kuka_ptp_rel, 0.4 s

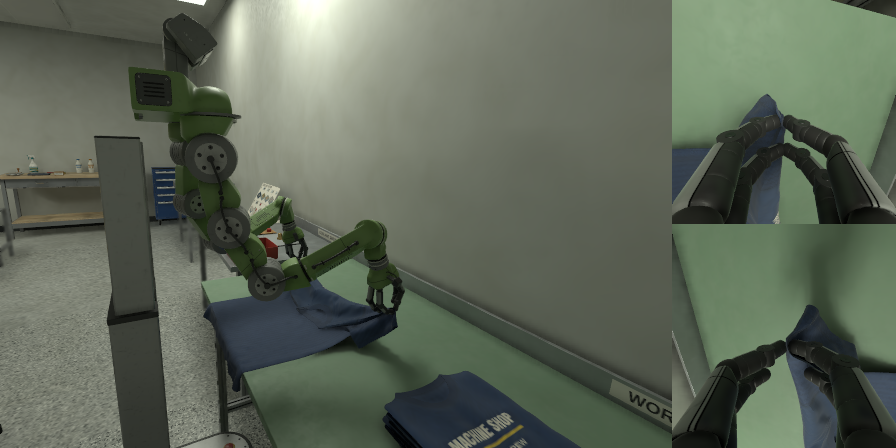R joints 15 11 7 100 144 122 -56, 562 -301 962, 35 1 -94, -94 -1 -35, 0, tips 18 -3 143, 18 13 145, -18 31 146, -18 -24 146. L joints 17 -3 23 95 145 119 -56, 519 306 938, 31 0 -95, 95 1 31, 0, tips 19 5 147, 18 -10 148, -18 -5 147, -18 4 147. Torso joints 813. Base. Camera -68 -1086 1435, 47 85 -22, 88 -48 3

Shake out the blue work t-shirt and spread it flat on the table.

R: PTP_REL {A1 -1.71, A2 8.17, A3 -4.00, A4 -13.24, A5 0.62, A6 -4.85, A7 3.35}
L: PTP_REL {A1 -1.62, A2 7.03, A3 -3.46, A4 -9.96, A5 -0.87, A6 -2.34, A7 2.05}
